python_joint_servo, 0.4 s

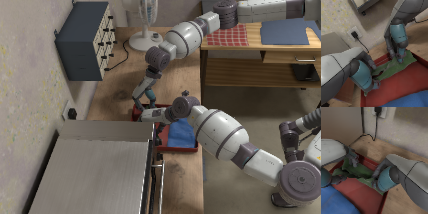R joints 102 15 -82 68 72 -61 51, 869 120 871, -32 28 -90, 95 16 -28, 0, tips 21 51 151, 31 67 154, 6 65 152. L joints 85 50 -66 99 36 -57 56, 853 231 876, 18 -7 -98, -98 0 -18, 42, tips 22 -27 153, 29 -89 154, 6 -90 155. Torso joints 436. Base. Camera 700 984 1855, 9 -67 -74, -100 -9 -4
right.servo_j([1.788, 0.269, -1.429, 1.180, 1.262, -1.070, 0.896])
right.gripper.move(0.000)
right.move_thumb(0.021, 0.051, 0.151)
right.move_index(0.031, 0.067, 0.154)
right.move_middle(0.006, 0.065, 0.152)
left.servo_j([1.490, 0.869, -1.155, 1.730, 0.620, -0.994, 0.971])
left.gripper.move(0.042)
left.move_thumb(0.022, -0.027, 0.153)
left.move_index(0.029, -0.089, 0.154)
left.move_middle(0.006, -0.090, 0.155)
torso.move(0.436)
base.move(0.000, 0.000, 0.000)

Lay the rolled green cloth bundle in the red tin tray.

right.move_thumb(0.024, 0.067, 0.145)
right.move_index(0.029, 0.054, 0.149)
right.move_middle(0.006, 0.063, 0.151)
left.servo_j([1.456, 0.884, -1.145, 1.767, 0.534, -0.966, 1.022])
left.move_index(0.029, -0.090, 0.154)
left.move_middle(0.006, -0.090, 0.154)
